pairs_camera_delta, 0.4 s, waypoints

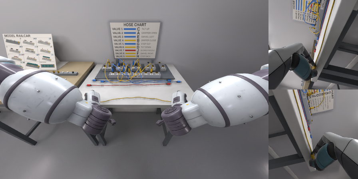R 304 87 535, 74 30 60, -1 -88 47, 3, tips 22 41 153, 24 75 155, 9 54 92. L -288 85 534, -74 32 59, 0 88 -47, 4, tips 22 -41 153, 24 -76 154, 9 -55 93. Base. Head 0 40. Camera 1271, 0 -77 -64

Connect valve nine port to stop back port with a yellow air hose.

R: position x=+0 y=+0 z=+1 rotation rx=-0.8 ry=-0.2 rz=+0.3 grip=-3 thumb thumb_x=+2 thumb_y=+21 thumb_z=-7 index index_x=+4 index_y=-21 index_z=-8 middle middle_x=+0 middle_y=+0 middle_z=-6 | L: position x=+0 y=+0 z=+1 rotation rx=-0.1 ry=+0.0 rz=+0.0 grip=-4 thumb thumb_x=+0 thumb_y=-3 thumb_z=+0 index index_x=+1 index_y=+4 index_z=+0 middle middle_x=+0 middle_y=+1 middle_z=+0 | base forward=+0 left=+0 turn_left=+0.0
